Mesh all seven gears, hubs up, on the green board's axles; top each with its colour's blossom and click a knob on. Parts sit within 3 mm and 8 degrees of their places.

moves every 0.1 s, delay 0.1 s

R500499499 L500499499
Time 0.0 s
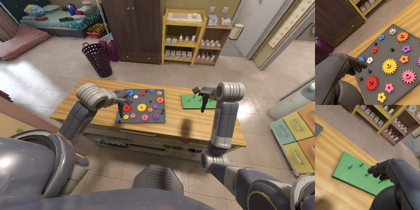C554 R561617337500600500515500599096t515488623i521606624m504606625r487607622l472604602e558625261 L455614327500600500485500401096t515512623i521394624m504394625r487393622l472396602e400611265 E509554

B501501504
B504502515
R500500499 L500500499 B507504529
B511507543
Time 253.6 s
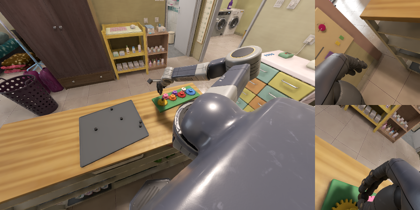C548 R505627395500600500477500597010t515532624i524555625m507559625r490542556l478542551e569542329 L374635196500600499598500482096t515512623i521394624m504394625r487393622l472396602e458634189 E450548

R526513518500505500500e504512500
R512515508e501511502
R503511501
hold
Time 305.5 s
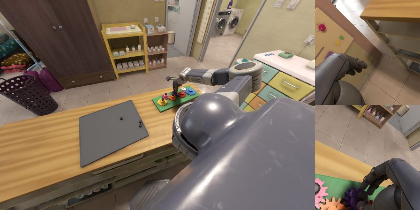C548 R534637411500600500492500600020t515528623i524563625m506561625r490543556l478542551e576552325 L374635196500600499598500482096t515512623i521394624m504394625r487393622l472396602e458634189 E450548

R500489498t500496501r500498506l501498505
R495481495500499500500r500499504l500499504e500487498
R484474489500497500500l500500503e499480497
R471476481500495500500r500500502l500500502e497479498
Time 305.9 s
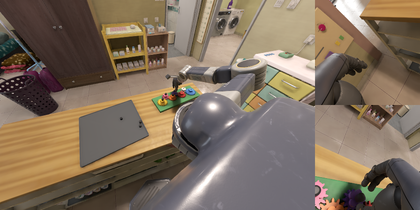C548 R533632410500600500491500600031t515524624i524570625m506569625r490541562l478540556e576549325 L374635196500600499598500482096t515512623i521394624m504394625r487393622l472396602e457634189 E450548

R460487475500494500500r500500502e494485502
R455496471500493500500r500500502l501500501e492490505
R454499470500493500500r500500502l501500501e491495507
R454499470500492500500r500500502e490499509
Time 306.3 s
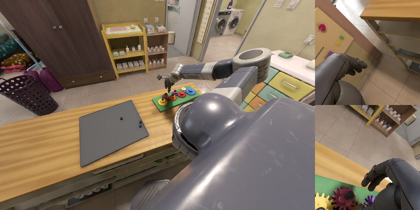C548 R515627400500600500481500598031t515523624i524570625m506570625r490541564l478540558e574542325 L374635196500600499598500482096t515512623i521394624m504394625r487393622l472396602e458634189 E450548

R453499470500492500500r500500502e488499511
R453500470500493500500l500499501e486501513
R454499470500493500500e481501515
R454499470500492500500e479503516
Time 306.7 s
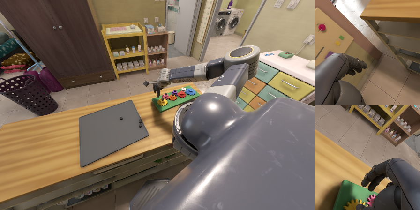C548 R495627387501600500470500595031t515523624i524570625m506570625r490541566l478539559e568542330 L374635196500600499598500482096t515512623i521394624m504394625r487393622l472396602e458634189 E450548

R454499471500492500500e479504516
R454500470499493501500e475506517
R454499470499493501500e471506517
R454499470500492500500e468506517
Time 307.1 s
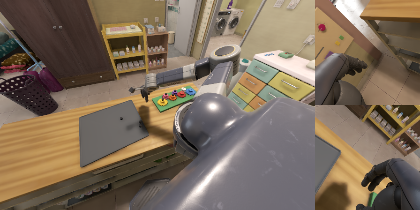C548 R474627374500600500460500591031t515523624i524570625m506570625r490541566l478539560e559544337 L374635196500600499598500482096t515512623i521394624m504394625r487393622l472396602e458634189 E450548

R454499471500492500500e465507516
R454499470500492500500e462506514
R454500470500493500500e459508513
R454502471500493500500e458508510 Le500500499
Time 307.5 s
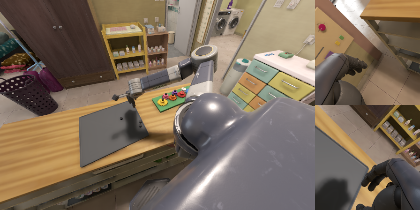C548 R454627361500600500449500586031t515523624i524570625m506570625r490541566l478539560e544546344 L374635195500600499598500482096t515512623i521394624m504394625r487393622l472396602e458634189 E450548

R455506472500492500500e457510508
R464517476500493500500e462517505
R477530484e474524504
R489534492500499501500e484526502
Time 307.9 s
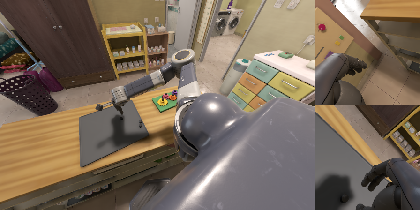C548 R437632351501600500441501580031t515523624i524570625m506570625r490541566l478539560e526551348 L375635196500600499598500482096t515512623i521394624m504394625r487393622l472396602e458634189 E450548

R497526497e492518501
R501515499
hold
hold
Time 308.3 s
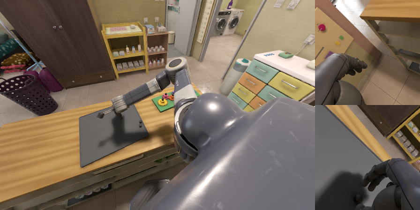C548 R435642350500600500440500580031t515523624i524570625m506570625r490541566l478539560e521559348 L375635195500600499598500482096t515512623i521394624m504394625r487393622l472396602e458634189 E450548

hold
hold
hold
R501499500
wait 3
R501505499t500505500i500495500m500496500
R502511499
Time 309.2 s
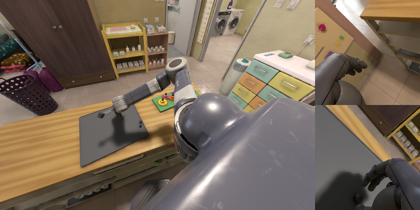C548 R435642350500600500440500580031t515523624i524570625m506570625r490541566l478539560e521559348 L375635196500600499598500482096t515512623i521394624m504394625r487393622l472396602e458634189 E450548

R502513500t500505500i500495500m500496500
R501512500t500504500i500495500m500496500
R501507500t500504500i500495500m500496500
Rt500504500i500495500m501496500
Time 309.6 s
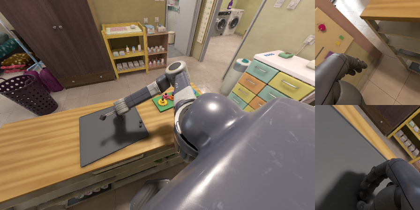C548 R435647350500600500440500580020t515529624i524564625m506565625r490541566l478539560e521563348 L375635196500600499598500482096t515512623i521394624m504394625r487393622l472396602e458634189 E450548

Rt500504500i500495500m501496500
Rt500504500i500495500m500496500
Rt500499500i500500499m500496501
Rt500504499i499498499m500499500
